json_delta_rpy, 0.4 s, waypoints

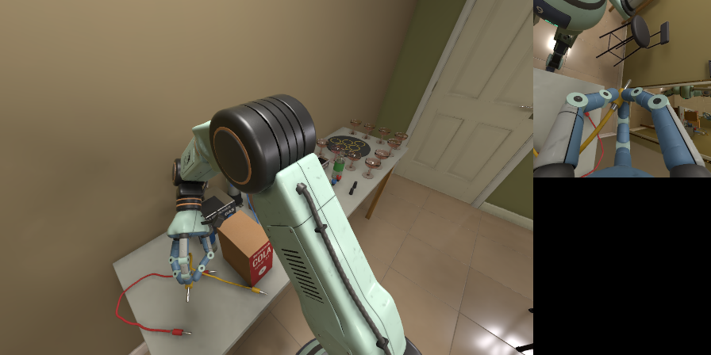R 326 157 305, -71 42 -57, 19 89 41, 10, tips 0 -15 145, 8 3 146, -12 10 146. Base. Head -38 38. Camera 38 157 771, 62 -49 -62, -62 -79 0

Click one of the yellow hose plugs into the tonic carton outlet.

{"arm": {"position": {"x": -7.8, "y": -24.1, "z": 97.3}, "rotation": {"roll": 0.6, "pitch": 1.0, "yaw": -20.5}, "grip": 0.00, "thumb": {"thumb_x": -1.0, "thumb_y": 7.6, "thumb_z": -4.0}, "index": {"index_x": -4.0, "index_y": -2.7, "index_z": -2.1}, "middle": {"middle_x": 7.4, "middle_y": -7.2, "middle_z": -4.3}}}
